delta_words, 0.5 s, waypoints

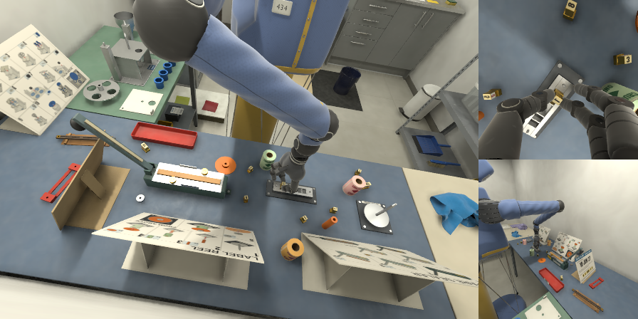R 261 761 418, -2 100 0, -42 0 91, 21, tips 0 -18 177, 15 39 178, -15 13 177. Base. Camera 825, 9 82 57, 99 -11 0

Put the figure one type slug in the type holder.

R down 5 close 15t500505498i500501499m500493497
